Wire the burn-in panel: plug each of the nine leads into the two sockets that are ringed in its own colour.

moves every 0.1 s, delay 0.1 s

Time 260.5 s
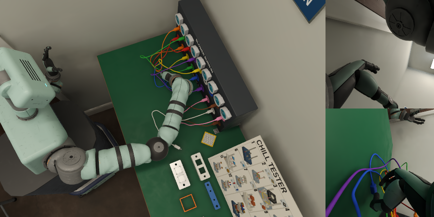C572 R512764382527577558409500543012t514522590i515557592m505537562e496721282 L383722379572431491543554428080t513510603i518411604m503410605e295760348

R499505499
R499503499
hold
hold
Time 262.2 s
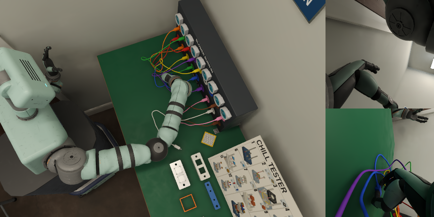C572 R512766382528577558410500544003t515527590i516548592m505537559e496723282 L383722379572431491543554428080t513510603i518411604m503410605e295760348

Rt504523485i505478484m500500497
hold
hold
Rt503524484i505477482m500500498
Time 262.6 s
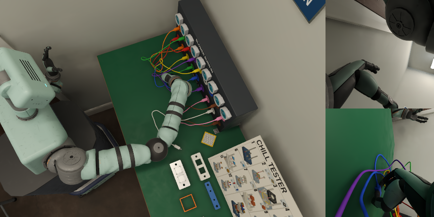C572 R512766382528577558410500544003t515527591i515548592m506537556e496723282 L383722379572431491543554428080t513510603i518411604m503410605e295760348

R500498500
R500496500500499500500
R500493499500498500500m500501498
R500490495
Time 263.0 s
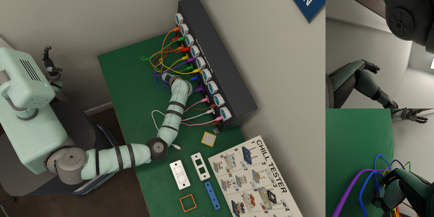C572 R512766382527577558409500542002t514527591i516548593m506537554e496723282 L384722379572431491543554428080t513510603i518411604m503410605e295760348

R501488490e503491492
R503488484500501500500
R504488480500502500500
R506487476500505501500
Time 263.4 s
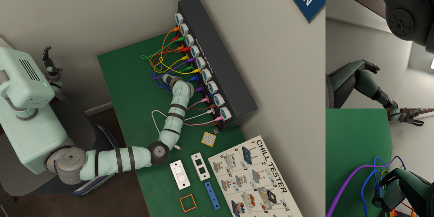C572 R514761377528577558410500543003t514527591i516548593m506538553e497719278 L383722379572431491543554428080t513510603i518411604m503410605e295760348

R508484473500508501500
R510481472500512500500
R512477472500514500500
R513476476500515500500
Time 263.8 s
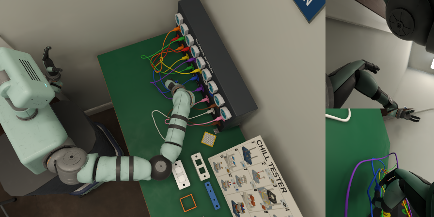C572 R518754365536577553417500556003t514527591i516548593m506538553e499714264 L384722379572431490543554428080t513510603i518411604m503410605e295760348

R512478481500514500500e500477481
R507486490500508500500
R502495497
hold
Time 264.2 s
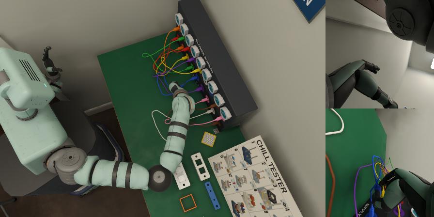C572 R523747358544577547428500569003t514527591i516548593m506538553e499705255 L383722378572431490543554428080t513510603i518411604m503410605e295760348

R499498500500500500500
hold
R499498499
R502496497500502500500
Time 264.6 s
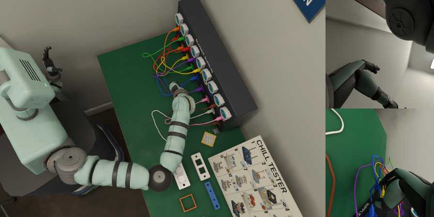C572 R523747358544577547428500569003t514527591i516548593m506538553e499705255 L384722379572431491543554428080t513510603i518411604m503410605e295760348

R507493494500504500500
R511489489500507499500
R515485484500511499500
R515481481501515499500
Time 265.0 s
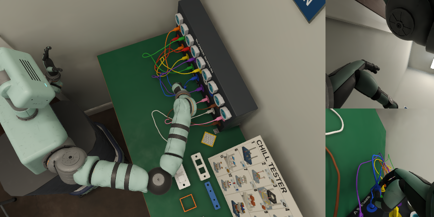C572 R527744354549576542434500575003t514528591i516548593m506538553e499703252 L384722379572431491543554428080t513510603i518411604m503410605e295760348

R515480479501517499500
R517480479501517499500
R520481481500517498500
R524486486500515499500
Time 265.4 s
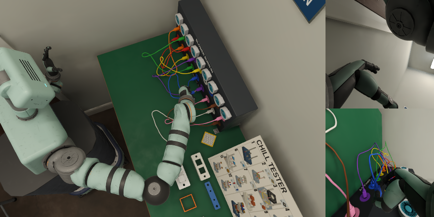C572 R536736345559575530455500589003t514528591i516548593m506538553e497696245 L383722379572431491543554428080t513510603i518411604m503410605e295760348

R526490492500511499500i506476480
R521495498500506499500
R513499502e502499509
R505500502e502500507
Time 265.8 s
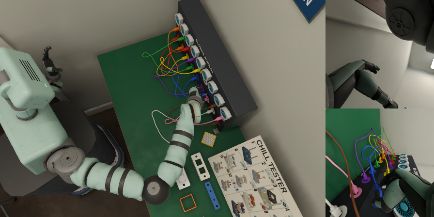C572 R546733342564574521468500595003t514528591i515548593m506538553e496693245 L384722379572431490543554428080t513510603i518411604m503410605e295760348

hold
hold
R499497500
hold
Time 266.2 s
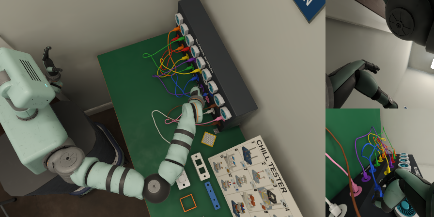C572 R547734343564574521468500595003t514528591i515548593m506538553e497693247 L384722379572431491543554428080t513510603i518411604m503410605e295760348

R499498500500500501500
R501499501499500504500
R503500502497500508500
R504500503496500510500
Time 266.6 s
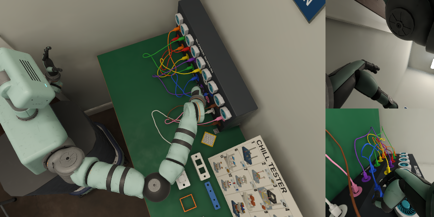C572 R548734343560577520468500595003t514528591i515548593m506538553e497693248 L383722378572431490543554428080t513510603i518411604m503410605e295760348

R504499503496500510500
R504498502498500506500
R505497502
R506498501
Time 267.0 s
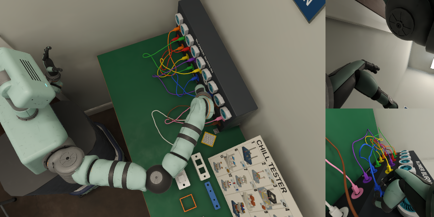C572 R550734344550585517468500595003t514528591i515548594m506538553e498695254 L384722379572431491543554428080t513510603i518411604m503410605e295760348

R506498501
R508499500
R510500500
R510500501
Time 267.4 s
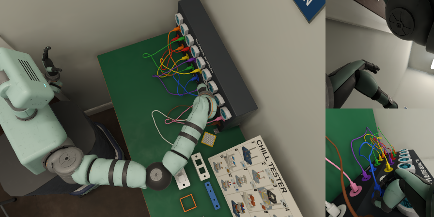C572 R552734345551585517468500595003t515528591i515548593m506538553e499696256 L383722379571431491543554428080t513510603i518411604m503410605e295760348

R510499500
R510500500
hold
hold
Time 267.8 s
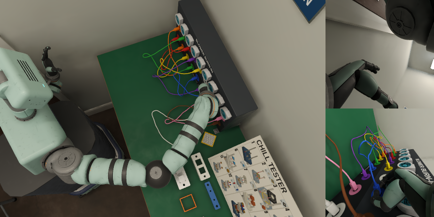C572 R553734345551585517467501595003t517528591i515548593m506538553e499696258 L383722379571431490543554428080t513510603i518411604m503410605e295761348

hold
R504499500t500519489i504481486
R501498500500500500500t500507497i501492496
R500498500t500499500i500501500
R499497500
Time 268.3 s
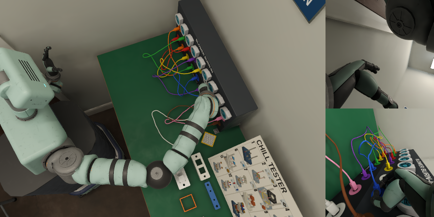C572 R553734345551585517467501594003t517527591i515548593m506538553e499696257 L384722379572431491543554428080t513510603i518411604m503410605e295761348

R495494498t500498500i500503500
R489491495t500498500i500503500
R480487489501502500500t499495500i499507499m500500501
R473487481500505499500t498492500i499509499m500499505e492482472
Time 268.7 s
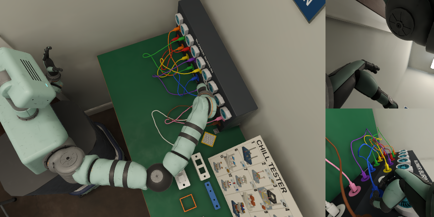C572 R549731343551584517469500595008t518524591i515552593m506538553e498693252 L384722379572431491543554428080t513510603i518411604m503410605e295760348

R472496470500510498500t497495500i499507499m500500505
R473506461500515498500t498499500i500503499m500500505
R475512460500517498500i500500499m500500505
R478514463500518498500t499501499
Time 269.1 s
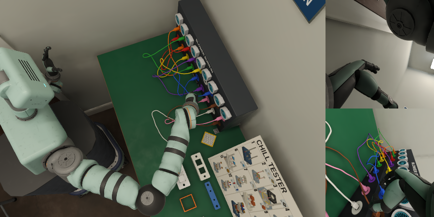C572 R538732329556582507485501599016t515520591i514559592m506537558e493687239 L383722378571431490543554428080t513510603i518411604m503410605e295760348

R481515466499518498500m500499503
R482515467499518498500t499500500
R482516467500519497500
R483517466500519497500
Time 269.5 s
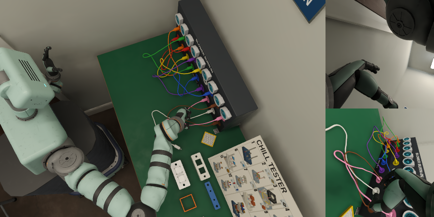C572 R530739314559580491513501599014t514520590i514558592m506536562e486686226 L384722379572431490543554428080t513510603i518411604m503410605e295760348

R483519465500518498500
R483522464500517498500
R484523467499515498500
R487522473499512498500
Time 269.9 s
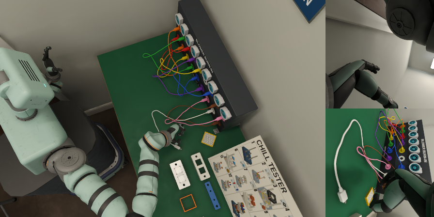C572 R522750296558577474541500591014t514520591i514558592m506536562e481687218 L383722378572431490543554428080t513510603i518411604m503410605e295760348

R492518483500507499500
R495512492
R497505497
hold
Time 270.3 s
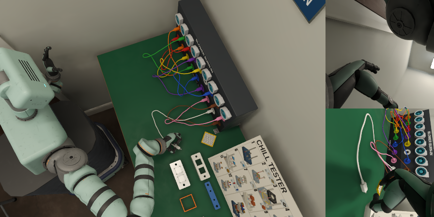C572 R520756291557577470547499588014t514520591i514558592m506536562e480688217 L384722378572431490543554428080t513510603i518411604m503410605e295760348

hold
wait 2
R500499501
hold
hold
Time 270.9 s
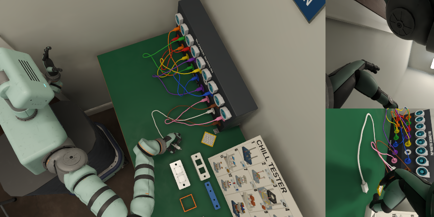C572 R520757291557577470547499588014t514520591i514558592m506536562e481688217 L384722378572431490543554428080t513510603i518411604m503410605e295760348

hold
R499500500t500501500i500499500
R499504500t501506498i501494498m500500499
R498509500499500500500t500502500i500498500m500500501
R498511500t500505498i500495498m499500500
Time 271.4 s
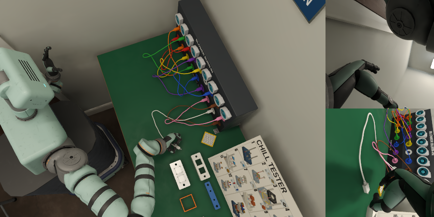C572 R520758291557577470547500588010t514523590i515555591m506536562e481689217 L383722378572431490543554428080t513510603i518411604m503410605e295760348

R499509499t501511496i502490496m500500498
R499506499t500499500i500499500m500501500
Rt500497501i499503502
Rm500500502
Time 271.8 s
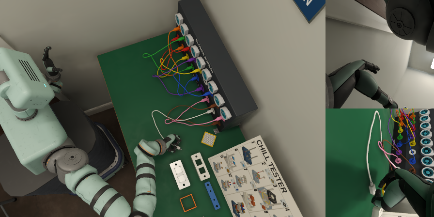C572 R520763291557577470547500588005t515526589i515552590m505537561e483691219 L384722378572431490543554428080t513510603i518411604m503410605e295760348

hold
Rt500499501
R499499500
R500502501
R501505501500501500500
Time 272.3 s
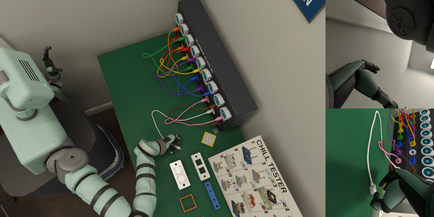C572 R520763291557577470547500588010t514524591i514555592m505536563e483691219 L384722378572431490543554428080t513510603i518411604m503410605e295760348

R501507500
R500506500
R499503500
hold
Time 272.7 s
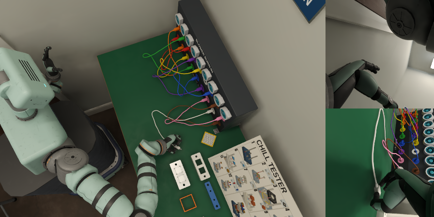C572 R521766291556577469548500588010t514524591i514555592m505536563e484693220 L384722378572431490543554428080t513510603i518411604m503410605e295760348

hold
Rt500503500i500497500
Rt500505500i500495500
Ri501495500
Ri501495500
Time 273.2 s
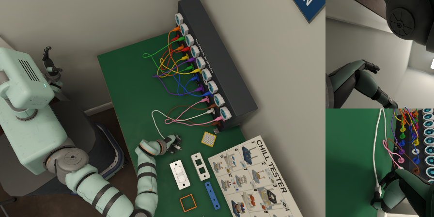C572 R521766291556577469548500588005t514526591i515552592m505536563e484693220 L384722378572431490543554428080t513510603i518411604m503410605e295760348

Rt500498500
Rt501505496i502492496m500500499
Rt502514491i503486490m500500497
Rt503521486i504482485
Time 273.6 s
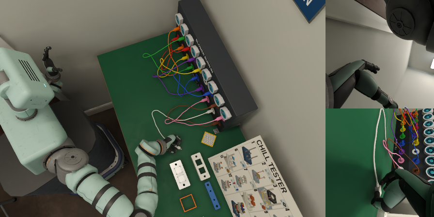C572 R521766291556577469548500588003t515527590i516548591m505536562e484693220 L384722378572431490543554428080t513510603i518411604m503410605e295760348

Rt503521487i504482486m500500497
Rt503523486i504480486m500500497
hold
Rm500500497
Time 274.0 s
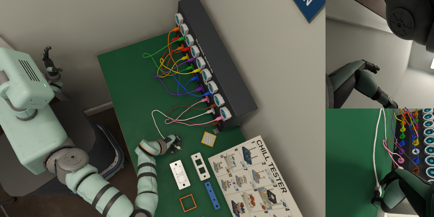C572 R521766291556577469548500588003t515527590i515549591m505536559e484693220 L384722378572431490543554428080t513510603i518411604m503410605e295760348

Rt503522485i504480485
hold
Rm500500498
R499498500
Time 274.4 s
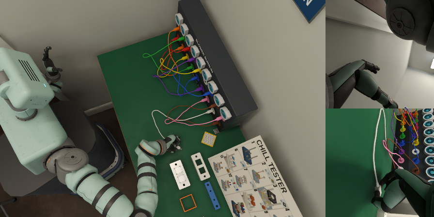C572 R520766291556577469548500588002t515528591i516549592m505536556e484693220 L384722378572431490543554428080t513510603i518411604m503410605e295760348

R499493500
R499486500m500501498
R498476502500497500500
R498467506500494500500
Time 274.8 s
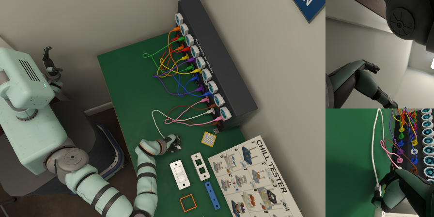C572 R521764291556577469548500588002t515528591i516549592m505537554e483692219 L384722378572431490543554428080t513510603i518411604m503410605e295760348

R498461517500491500500
R499460528500487500500
R500465535500484500500
R500471540501483499500e510496515
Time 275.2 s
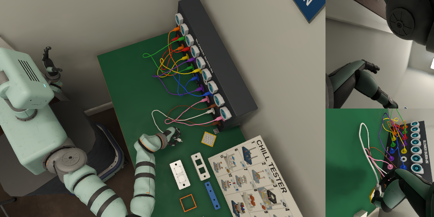C572 R520746301561577479532501595003t515528591i516549592m505537553e482687219 L383722378572431490543554428080t513510603i518411604m503410605e295760348

R502476543501482499500
R503480543500482500500
R504484543500482500500
R506486543500482499500
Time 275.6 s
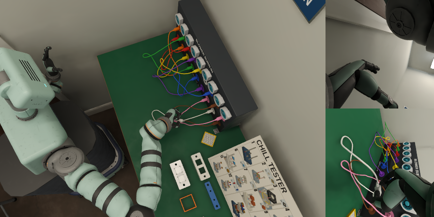C572 R522737320564577496505501600003t515528591i516549592m505537553e488686229 L384722379572431491543554428080t513510603i518411604m503410605e295760348

R509489544501482499500
R512491546501482500500
R518494545500484500500
R523496542500485499500
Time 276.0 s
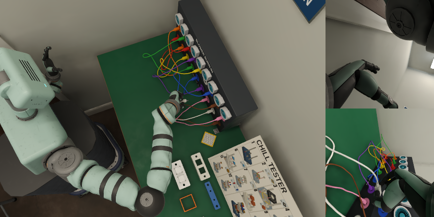C572 R526733339563577512481500598003t515528591i516549592m505537553e493687240 L384722378572431491543554428080t513510603i518411604m503410605e295760348

R525500533501488499500
R525502524501493499500
R520502514501497500500e504507520
R513502506500499500500
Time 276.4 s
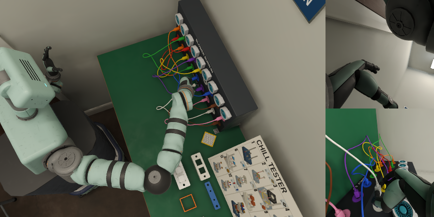C572 R537733355560577523463500593003t515528591i516549592m505537553e498691255 L384722379572431491543554428080t513510603i518411604m503410605e295760348

R506501501
hold
hold
hold
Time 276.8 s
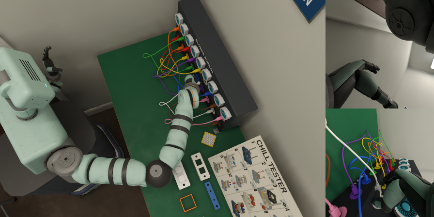C572 R541734357560577524462500593003t515528591i516549592m505537553e498692258 L383722379572431491543554428080t513510603i518411604m503410605e295760348

hold
hold
hold
hold
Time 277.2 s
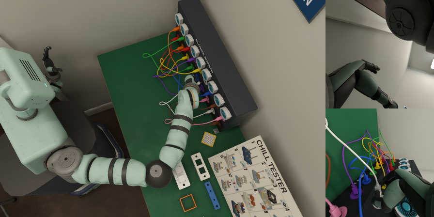C572 R541734357560577524463500593003t515528591i516549592m505537553e498692258 L384722379572431491543554428080t513510603i518411604m503410605e295760348

R499498500
R502498501
R504499503499500501500
R505499503499499502500
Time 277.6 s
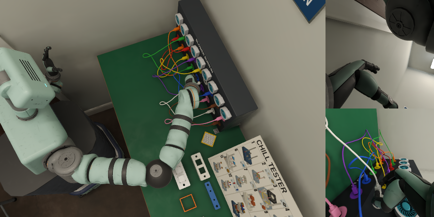C572 R542734357559577524463500593003t515528591i516549592m505537553e499692259 L383722379572431491543554428080t513510603i518411604m503410605e295760348

R506499503
R506499503500500501500
R506498502
R505498501
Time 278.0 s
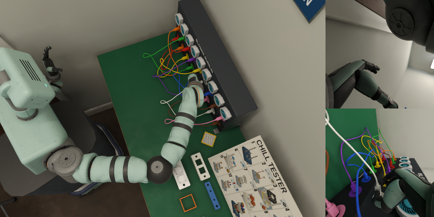C572 R544734358557578524462500592003t515528591i516549592m505537553e499694261 L384722379572431491543554428080t513510603i518411604m503410605e295760348

R506499501
R508499501
R509500501
R510500501
